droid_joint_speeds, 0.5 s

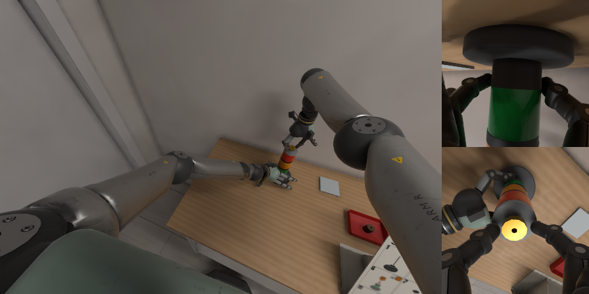R joints 91 -7 -116 15 -83 25 168, 707 -123 233, 1 0 -100, 59 -81 1, 35, tips 0 -27 145, 23 102 130, 0 26 147, -23 99 133. L joints 57 6 -104 52 1 -9 -12, 702 -120 43, 60 -58 -55, 69 72 0, 51, tips 0 36 144, 23 -90 140, 0 -33 147, -23 -79 145. Torso joints 911. Base. Camera 134 25 777, 64 21 -74, 31 -95 0

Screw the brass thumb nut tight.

[0.18, 0.21, -0.26, 0.64, 0.30, 0.18, -1.64, 0.71, 0.000, 0.000, 0.000, 0.000, 0.000, 0.000, 0.000, 0.000, 0.000, 0.000, 0.001, -0.001, 0.00, 0.00, 0.00, 0.00, 0.00, 0.00, 0.00, 0.71, 0.000, 0.000, 0.000, 0.000, 0.000, 0.000, 0.000, 0.000, 0.000, 0.000, 0.000, 0.000, 0.001, 0.000, 0.000, 0.000]
